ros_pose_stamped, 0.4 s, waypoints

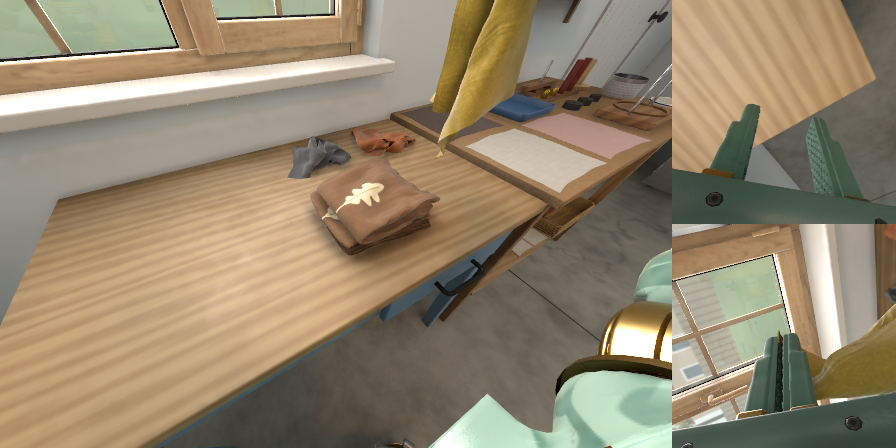R 541 -439 1258, 93 -1 -36, -36 -1 -93, 2. L 469 254 955, 0 0 -100, -70 71 0, 38. Base. Head -29 46. Camera 259 -39 1129, 61 -33 -72, -48 -88 0
right_pose: {position: {x: 0.5415, y: -0.4394, z: 1.2579}, orientation: {x: -0.585, y: 0.583, z: -0.402, w: 0.395}}
right_gripper: {position: 0.0021}
left_pose: {position: {x: 0.4689, y: 0.2541, z: 0.9548}, orientation: {x: 0.380, y: -0.925, z: 0.001, w: 0.003}}
left_gripper: {position: 0.0384}
base: {forward: 0.0000, left: 0.0000, turn_left: 0.000}
head: {pan: -0.501, tilt: 0.801}

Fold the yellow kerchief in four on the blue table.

right_pose: {position: {x: 0.5497, y: -0.3605, z: 1.2741}, orientation: {x: -0.585, y: 0.580, z: -0.399, w: 0.403}}
right_gripper: {position: 0.0000}
left_pose: {position: {x: 0.4689, y: 0.2544, z: 0.9547}, orientation: {x: 0.380, y: -0.925, z: 0.002, w: 0.003}}
base: {forward: -0.0001, left: 0.0000, turn_left: 0.000}
